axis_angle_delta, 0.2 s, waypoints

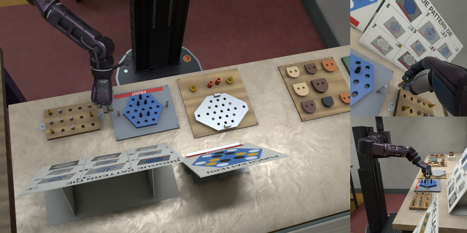R 460 -344 910, 9 -3 -100, 96 -26 9, 2, tips 13 32 104, 20 47 105, 6 45 105, -8 35 48, -18 34 44. Base. Camera 964 -362 1908, -38 20 -90, 29 95 9

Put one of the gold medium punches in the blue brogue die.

position: -0.1 5.9 0.0; rotation: 0.10 0.05 0.99 5.0; gripper: 0.0; thumb: 0.1 1.0 -0.3; index: -0.1 -0.6 -0.2; middle: -0.1 -0.5 -0.2; ring: 0.0 0.0 0.0; little: 0.0 0.1 -0.1
base: 0.0 0.0 0.0
